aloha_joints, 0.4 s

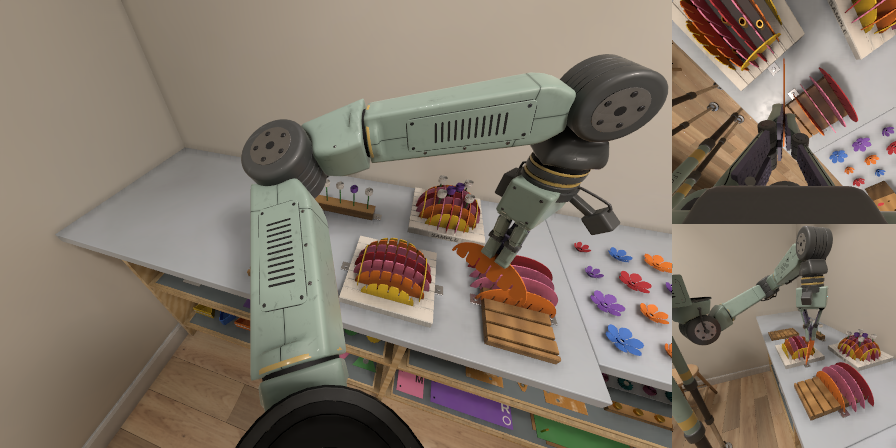R joints -13 106 67 112 65 104 45, 507 -297 172, 0 -1 -100, 50 -86 0, 1. Torso joints 561. Base. Camera 238 -5 514, 72 -4 -70, -6 -100 0
[-0.230, 1.856, 1.165, 1.947, 1.142, 1.816, 0.783, 0.01, 0.561, 0.000, 0.000, 0.000]

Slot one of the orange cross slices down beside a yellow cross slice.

[-0.346, 1.866, 1.159, 1.982, 1.122, 1.808, 1.168, 0.00, 0.562, 0.000, 0.000, 0.000]
